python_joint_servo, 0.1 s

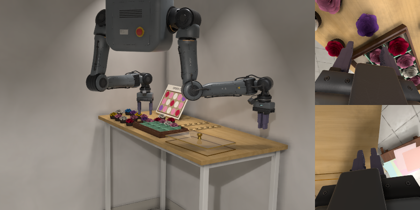R joints -6 2 55 102 30 -102 -68, 200 -590 886, 0 0 -100, -28 -96 0, 16. L joints -21 1 -9 115 -22 -95 49, 298 165 858, 0 0 -100, 32 -95 0, 60. Torso joints 553. Base. Camera -1684 -1130 1299, 84 51 -16, 52 -85 1
right.servo_j([-0.098, 0.039, 0.951, 1.780, 0.532, -1.779, -1.188])
right.gripper.move(0.016)
left.servo_j([-0.359, 0.018, -0.153, 2.010, -0.384, -1.662, 0.862])
left.gripper.move(0.060)
torso.move(0.553)
base.move(0.000, 0.000, 0.000)

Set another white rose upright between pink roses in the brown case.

right.servo_j([-0.098, 0.038, 0.951, 1.779, 0.532, -1.778, -1.188])
left.servo_j([-0.312, -0.059, 0.040, 1.972, -0.435, -1.670, 0.734])
